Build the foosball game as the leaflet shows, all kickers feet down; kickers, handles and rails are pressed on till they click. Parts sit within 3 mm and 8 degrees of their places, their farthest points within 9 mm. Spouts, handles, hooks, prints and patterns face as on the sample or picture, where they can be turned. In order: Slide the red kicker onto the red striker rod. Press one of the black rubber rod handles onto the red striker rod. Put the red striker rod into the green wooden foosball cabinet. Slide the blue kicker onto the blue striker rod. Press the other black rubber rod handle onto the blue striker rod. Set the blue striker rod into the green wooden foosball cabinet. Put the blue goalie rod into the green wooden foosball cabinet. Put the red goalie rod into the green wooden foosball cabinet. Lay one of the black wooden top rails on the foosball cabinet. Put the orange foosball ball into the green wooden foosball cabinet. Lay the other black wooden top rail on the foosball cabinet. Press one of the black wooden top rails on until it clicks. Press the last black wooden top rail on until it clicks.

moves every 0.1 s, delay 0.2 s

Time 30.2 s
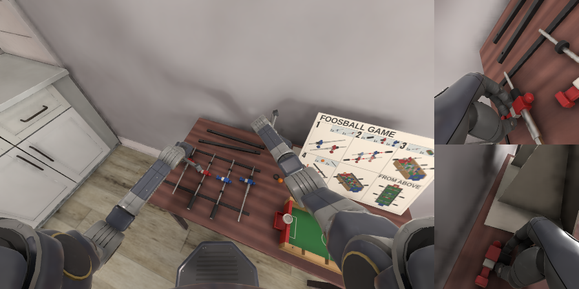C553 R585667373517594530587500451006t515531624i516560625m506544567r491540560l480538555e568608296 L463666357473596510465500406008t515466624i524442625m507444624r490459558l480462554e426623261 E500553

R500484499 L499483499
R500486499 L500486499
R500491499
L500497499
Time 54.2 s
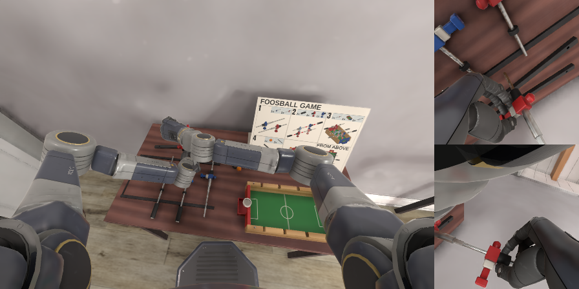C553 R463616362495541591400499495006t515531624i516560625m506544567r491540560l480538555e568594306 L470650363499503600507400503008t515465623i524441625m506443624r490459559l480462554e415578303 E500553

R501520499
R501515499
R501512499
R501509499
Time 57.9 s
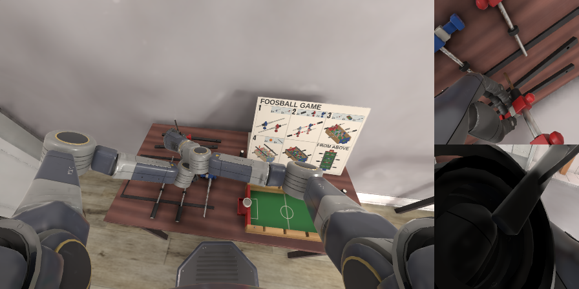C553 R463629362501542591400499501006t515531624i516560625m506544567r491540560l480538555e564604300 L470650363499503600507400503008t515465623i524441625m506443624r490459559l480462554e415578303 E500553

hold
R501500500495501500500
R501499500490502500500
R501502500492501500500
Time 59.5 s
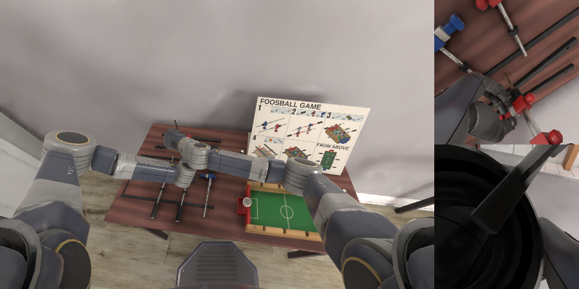C553 R463630362502550586400499503006t512532624i515561625m506544567r491540560l479537555e564602302 L470650363499503600507400503008t515465623i524441625m506443624r490459559l480462554e415578304 E500553

R500497499
hold
Rt501507498
hold
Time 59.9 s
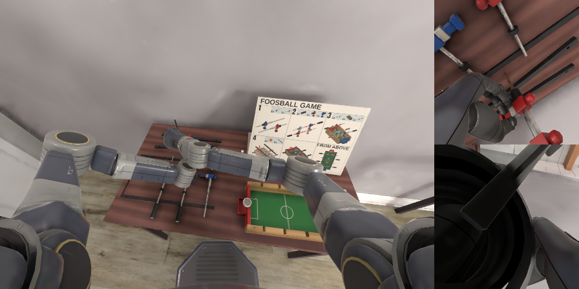C553 R463630362502551586400500503006t514532624i516561625m506544567r491540560l479537555e564601302 L470650363499503600507400503008t515465623i524441625m506443624r490459559l480462554e415578303 E500553

hold
R501499499t500503499i500498499
R501500498t500499500i500499500
R501498496t500498500i500501500
R500494494t500497500i500503500
R500491490t500497500i500504500
R501488485t500494500i499508500m500500502r500500502l500500501e503497502
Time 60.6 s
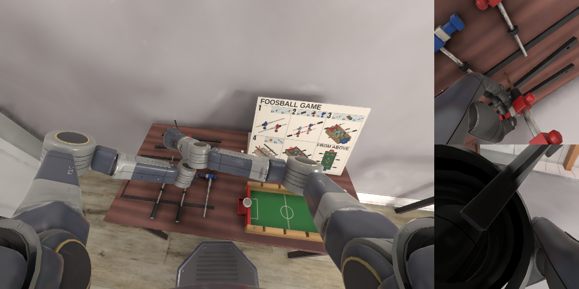C553 R463629361502551586400499503008t514530624i516561626m506544567r491540560l479537555e564601302 L470650362499503600507400503008t515465623i524441625m506443624r490459559l480462554e415578303 E500553

R504484481r500500503l500501503
R508480479m500500502r500501503
R514477479t501499500m500500502r499501503l501500502
R519476481i500501500m500500502r500500502l501500502
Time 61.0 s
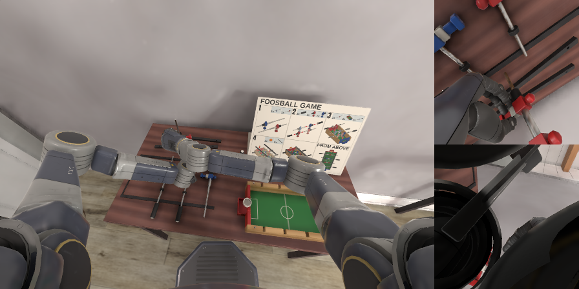C553 R463624356502551586400499503016t514525624i515568626m506544568r491540561l478538556e565601303 L470650363499503600507400503008t515465623i524441625m506443624r490459559l480462554e415578303 E500553

R518480486m500500502r500500502
R513486490m500500502r500500502l500501501
R506493495m500500502
R502498498m500500502l500501501
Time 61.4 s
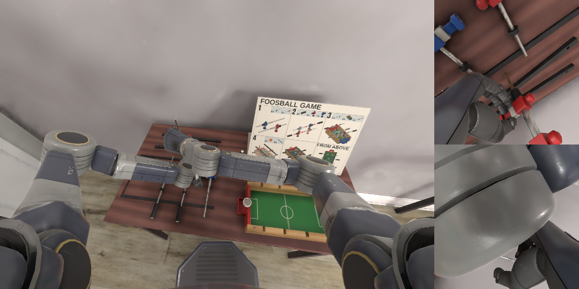C553 R470615348502551586400499503018t515524624i515570626m506544571r490540564l479538559e571600302 L470650363499503600507400503008t515465623i524441625m506443624r490459559l480462554e415578303 E500553

Rm500500502
Rm500500502
Ri500498499
R504501500499502501500t500504500i500494499m499500500r500500499l500500499 L501498499
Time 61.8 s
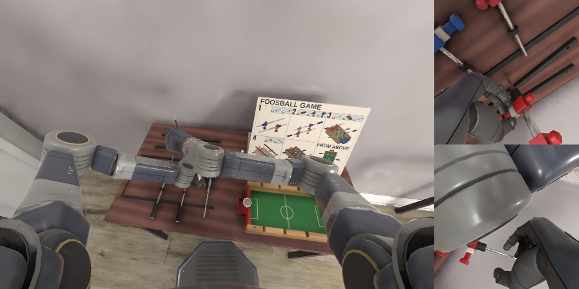C553 R472613347502551586400499503018t515524624i515571626m506544573r490540566l479539560e573600302 L470650363499503600507400503008t515465623i524441625m506443624r490459559l480462554e415578303 E500553

R510503501498504502500t500499500i500499500m500500501r500500501l501500500
R518506503497508503500t500504500i500497500m500500499r500500499l500500499 L500496499
R525509505496511503500t500499500i500502500m500500501r500500501l500500501e510509489 L500495499
R530512507495513504500e512511486 L501494499
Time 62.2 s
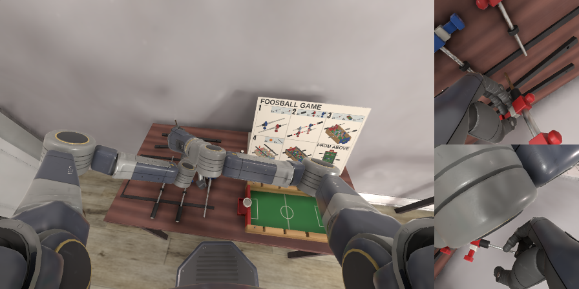C553 R475614347505553585400498507016t515525624i515568625m506543574r490540566l479539559e574601301 L470650363499503600507400503008t515465623i524441625m506443624r490459559l480462554e415578303 E500553

R534516508494515505500m500500501e512515481 L501493499
R535518507493516505500e511516479 L500493499
R535519506493516505500e509514479 L500493499
R533521506493516505500 L500493500
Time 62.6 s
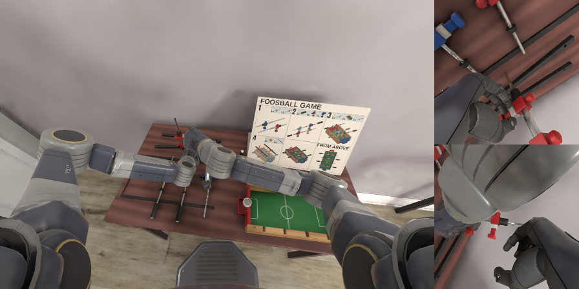C553 R489621351518561577404493528016t515525624i515569625m506543575r490540566l478539560e579606294 L470647362499503600507400503008t515465623i524441625m506443624r490459559l480462554e414576304 E500553

R531522506493516505500 L499493500
R530522506492516505500 L497493499
R529522506492516505500 L494492498
R528521507492516505500 L490491499
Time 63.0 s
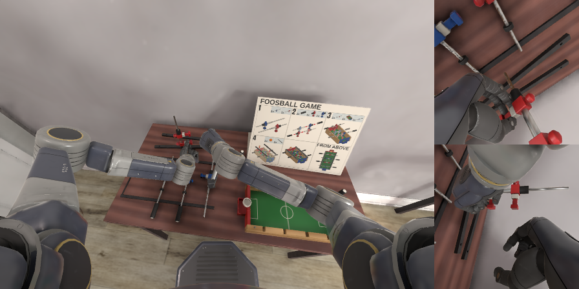C553 R503631354530571564415490552017t515525624i515569625m506543575r490540566l478539560e582613284 L470645363499503600507400503008t515465623i524441625m506443624r490459559l480462554e413574304 E500553

R528520507493515504500 L488491499
R527518507493515504500e500503495 L486491499
R527517508492516505500e500501499 L485490499
R526515508492516505500e498500500 L485490499
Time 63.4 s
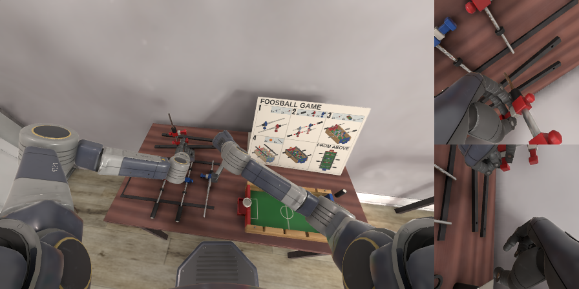C553 R516641357538580546430492571017t515525624i515569625m506543575r490540566l478539560e582617278 L465641363499503600507400503008t515465623i524441625m506443624r490459559l480462554e410571302 E500553

R525513508493515504500e498500501 L485490499
R523511508494514504500e499499503 L487492499
R520508507495512504500 L489493499
R514505505496508502500 L492494499
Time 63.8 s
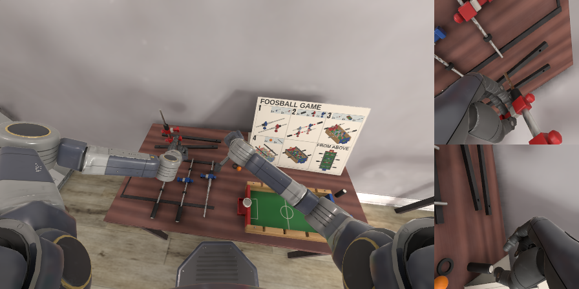C553 R528648360541587527450497586017t515525624i515569625m506543575r490540566l478539560e582618277 L458637362499503600507400503008t515465623i524441625m506443624r490459559l480462554e404566299 E500553

R509503502497505501500 L495496499
R505501500
L500499499
hold
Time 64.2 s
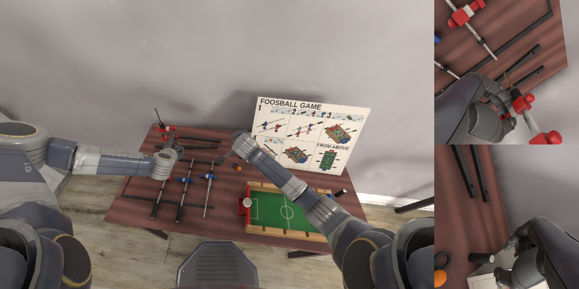C553 R533650362541590517460501592017t515525624i515569625m506543575r490540566l478539560e581617278 L455635362499503600507400503008t515465623i524441625m506443624r490459559l480462554e401563297 E500553

hold
R500504499
R500509499501500501500 L500499499
R500513499
R500516498
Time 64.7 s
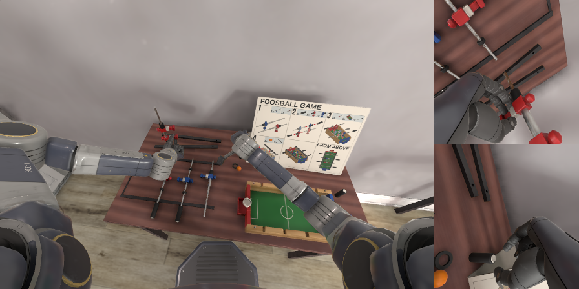C553 R533652362540590517460500592017t515525624i515569625m506543575r490540566l478539560e581617278 L455635362499503600507400503008t515465623i524441625m506443624r490459559l480462554e401563297 E500553

R500516498
R501515499
R501512499
R501509499
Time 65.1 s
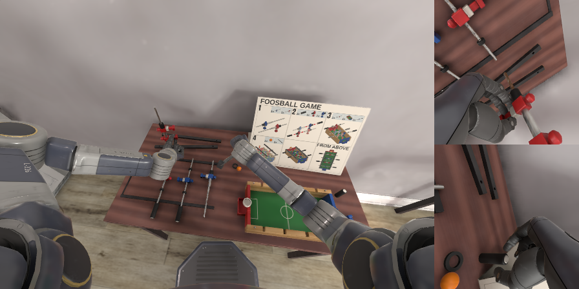C553 R533659362540590518460500592017t515525624i515569625m506543575r490540566l478539560e580619275 L455635362499503600507400503008t515465623i524441625m506443624r490459559l480462554e401563297 E500553

hold
hold
hold
R500500499t500504500i500497500
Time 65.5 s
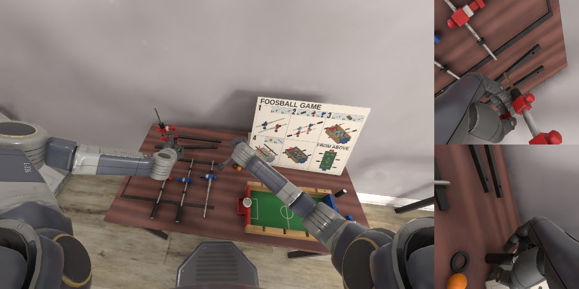C553 R533662362540590518460499592017t515525624i515569625m506543575r490540566l478539560e580620274 L455635362499503600507400503008t515465623i524441625m506443624r490459559l480462554e401563297 E500553

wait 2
Rt500503500i500497500
Rt500503500i500497500
Rt500503500i500497500
Rt500503500i500497500
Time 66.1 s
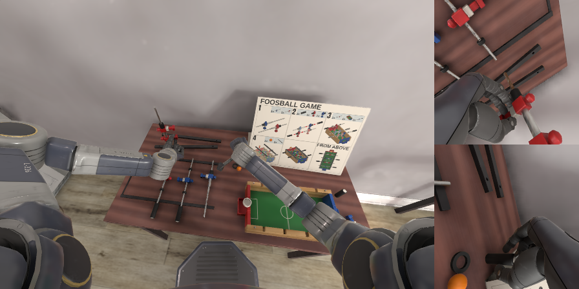C553 R533662362540590518460499592010t515529624i516566625m506543575r490540566l478539560e580620274 L455635362499503600507400503008t515465623i524441625m506443624r490459559l480462554e401563297 E500553

Rt500503500i500497500
Rt500503500i500496500
Rt500501500i500499500l500500499
Rt500505498i500495498m500500498r500500498l500500498
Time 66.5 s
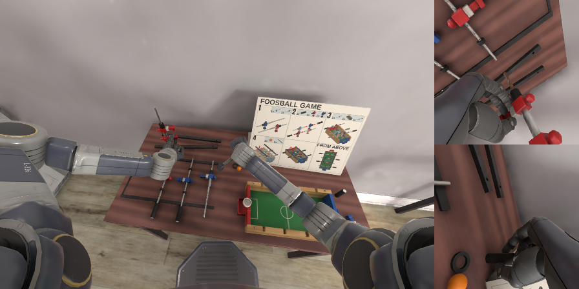C553 R533662362540590518460499592006t515532624i516563625m506543575r490540566l478539560e580620274 L455635362499503600507400503008t515465623i524441625m506443624r490459559l480462554e401563297 E500553

Rt500509497i501491497m500500497r500500497l501500497
Rt501510497i502490497m500500497
Rt501510497m500500497r500500497l501501497
Ri501491497m500500497r500500497
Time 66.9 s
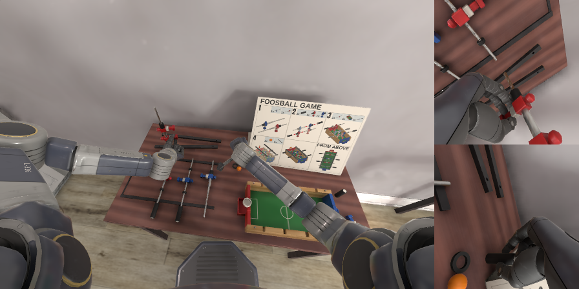C553 R533662362540590518460499592005t515533624i515562625m506544573r490540564l479539558e580620274 L455635362499503600507400503008t515465623i524441625m506443624r490459559l480462554e401563297 E500553

Rt501510497m500500497l501500498
Rm500500497r500500497l500500498
hold
Rm500500497r500500497l500500498
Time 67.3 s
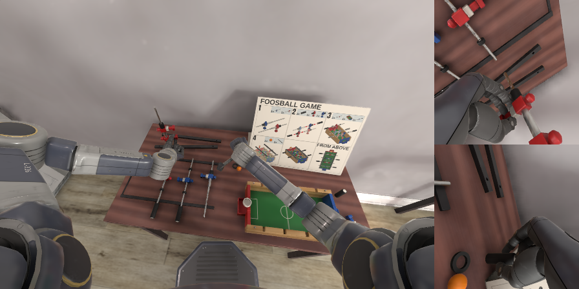C553 R533662362540590518460499592005t515533624i515562625m507544569r490540561l479540555e580620274 L455635362499503600507400503008t515465623i524441625m506443624r490459559l480462554e401563297 E500553

hold
Rm500500497r500501498l500501498
Rl501499501
Rl501499501
Rl501499501
Rl501499501
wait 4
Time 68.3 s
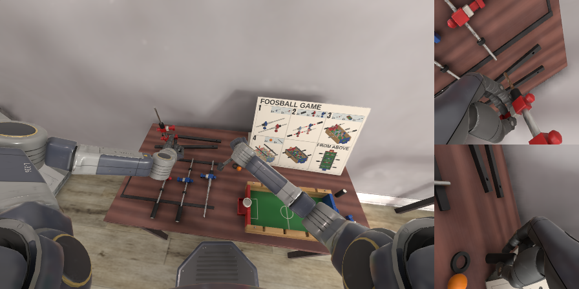C553 R533662362540590518460499592005t515533624i515562625m507544564r491541558l480538554e580620274 L455635362499503600507400503008t515465623i524441625m506443624r490459559l480462554e401563297 E500553

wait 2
R501497499
R501494499
R501488499
R500483499
R500483499e503495508
R500487499e503495508
